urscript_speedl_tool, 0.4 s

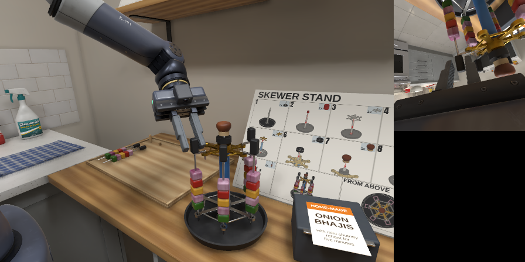R -15 153 410, 26 71 -65, 93 0 37, 23. Base. Camera 1272, -1 30 95, 100 5 0

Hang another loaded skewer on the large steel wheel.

speedl(in_tool([-0.003, -0.001, -0.003, 0.01, 0.95, 0.02]), a=5)
rq_move(202)
set_base([0.000, 0.000, 0.000])
